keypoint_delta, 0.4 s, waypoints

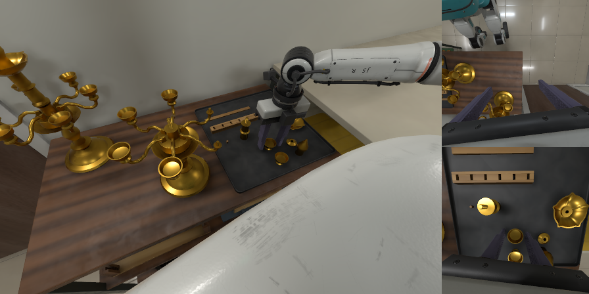R 161 446 371, -1 100 0, 97 1 26, 53. L -422 152 109, 0 100 0, -85 0 -53, 128. Base. Head -32 52. Camera 476, 0 78 62, 100 0 0

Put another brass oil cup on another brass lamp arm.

R500499501539501509462500489 L500500500 B500500500 E500500
